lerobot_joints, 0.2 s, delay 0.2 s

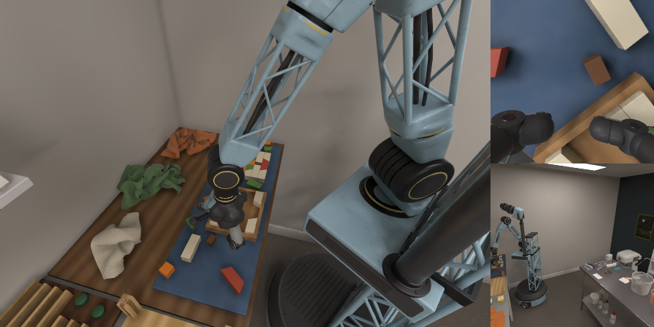R joints -60 23 -5 132 0 23 65, 331 385 76, 4 -1 -100, 99 -15 4, 30, tips 0 -28 158, 30 125 157, 0 25 160, -30 123 159. Torso joints 514. Camera 16 606 687, 56 -51 -65, -66 -75 3
{"j1.pos": -60.0, "j2.pos": 23.3, "j3.pos": -4.5, "j4.pos": 132.5, "j5.pos": -0.4, "j6.pos": 23.4, "j7.pos": 64.6, "grip.pos": 20, "thumb_x.pos": 0.0, "thumb_y.pos": -28.0, "thumb_z.pos": 158.0, "index_x.pos": 30.3, "index_y.pos": 124.6, "index_z.pos": 157.1, "middle_x.pos": 0.0, "middle_y.pos": 25.2, "middle_z.pos": 160.4, "ring_x.pos": -30.3, "ring_y.pos": 122.5, "ring_z.pos": 159.0, "t1.pos": 513.5}

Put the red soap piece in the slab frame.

{"j1.pos": -76.6, "j2.pos": 24.2, "j3.pos": -15.3, "j4.pos": 132.0, "j5.pos": 8.8, "j6.pos": 25.4, "j7.pos": 100.9, "grip.pos": 19, "thumb_x.pos": 0.0, "thumb_y.pos": -28.5, "thumb_z.pos": 158.1, "index_x.pos": 30.3, "index_y.pos": 124.9, "index_z.pos": 157.3, "middle_x.pos": 0.0, "middle_y.pos": 25.3, "middle_z.pos": 160.3, "ring_x.pos": -30.3, "ring_y.pos": 125.4, "ring_z.pos": 156.2, "t1.pos": 513.5}
